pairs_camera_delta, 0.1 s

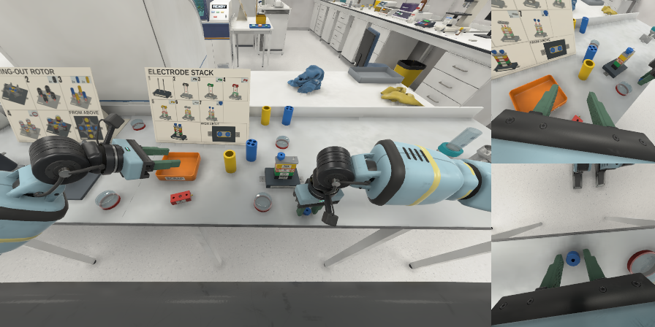R 192 147 511, 0 67 75, -99 10 -9, 38. L -218 -18 469, 58 -5 81, 70 53 -47, 56. Base. Head 0 49. Camera 499, 0 -66 -75

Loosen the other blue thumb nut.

R: position x=+0 y=-18 z=-20 | L: position x=+0 y=+0 z=+0
